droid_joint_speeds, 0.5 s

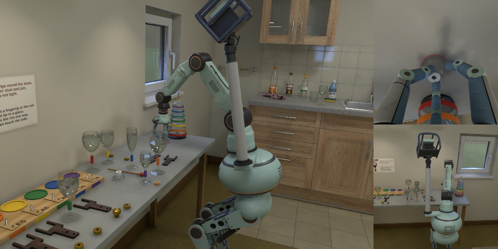R joints 14 24 102 4 42 25, 457 -115 44, 0 1 -100, 75 -67 0, 30, tips 0 -10 147, 25 14 147, -25 16 147. Torso joints 154. Base. Camera -361 1622 611, 34 -91 -24, -93 -36 4

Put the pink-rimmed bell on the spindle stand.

[0.00, -0.05, -0.01, 0.00, 0.05, 0.00, 0.90, 0.000, 0.008, -0.001, 0.000, 0.000, 0.000, -0.002, -0.002, -0.001, 0.000, 0.000, 0.000, 0.000]
